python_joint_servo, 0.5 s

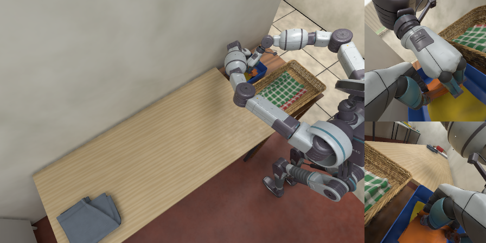R joints 120 36 -103 80 124 -53 -60, 801 -75 38, 0 0 -100, 0 100 0, 0, tips 21 47 154, 28 67 155, 9 66 156. L joints 117 13 -97 52 124 -60 -63, 894 -79 42, 1 0 -100, 1 100 0, 0, tips 22 -46 154, 28 -66 155, 3 -61 154. Torso joints 378. Base. Camera 144 966 1500, 37 -22 -90, -57 -82 -4
right.servo_j([2.098, 0.629, -1.800, 1.403, 2.163, -0.930, -1.045])
right.gripper.move(0.000)
right.move_thumb(0.021, 0.047, 0.154)
right.move_index(0.028, 0.067, 0.155)
right.move_middle(0.009, 0.066, 0.156)
left.servo_j([2.036, 0.227, -1.700, 0.912, 2.164, -1.039, -1.095])
left.gripper.move(0.000)
left.move_thumb(0.022, -0.046, 0.154)
left.move_index(0.028, -0.066, 0.155)
left.move_middle(0.003, -0.061, 0.154)
torso.move(0.378)
base.move(0.000, 0.000, 0.000)

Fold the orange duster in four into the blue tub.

right.servo_j([2.066, 0.589, -1.804, 1.388, 2.145, -0.895, -1.031])
right.move_thumb(0.027, 0.088, 0.135)
right.move_index(0.029, 0.042, 0.143)
right.move_middle(0.007, 0.051, 0.148)
left.servo_j([2.008, 0.260, -1.701, 0.920, 2.164, -1.034, -1.130])
left.move_thumb(0.026, -0.084, 0.136)
left.move_index(0.029, -0.042, 0.144)
left.move_middle(0.007, -0.048, 0.148)
torso.move(0.383)
